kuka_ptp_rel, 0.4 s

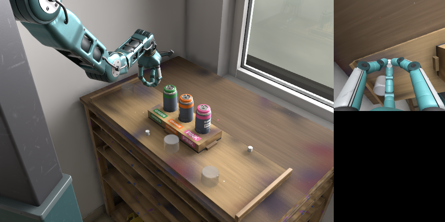R joints 4 33 59 10 -51 164, 634 -23 55, 3 0 -100, -99 -15 -3, 8, tips 0 -12 152, 11 6 152, -11 6 152. Torso joints 754. Base. Camera -454 -481 769, 76 27 -59, 32 -95 -2

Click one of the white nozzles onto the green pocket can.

PTP_REL {A1 6.07, A2 -13.90, A3 31.92, A4 3.54, A5 -8.71, A6 -4.62}
GRIP(11.2)
